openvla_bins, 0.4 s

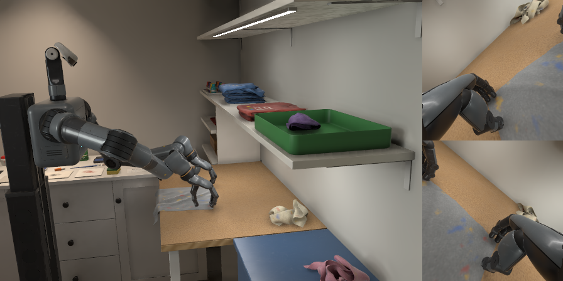R -30 261 1615, 4 97 22, 99 -6 10, 44, tips 17 17 123, 26 77 125, 6 77 124, -15 78 121. L -32 208 1864, 3 97 24, -100 3 0, 44, tips 17 -17 123, 26 -77 125, 6 -77 124, -15 -77 121. Base. Camera 1463, -4 -97 -22

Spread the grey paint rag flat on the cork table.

128 129 128 128 128 128 118 128 128 128 128 128 128 128 128 128 128 128 128 128 130 128 128 128 128 117 128 128 128 128 128 128 128 128 128 128 128 128 128 128 128
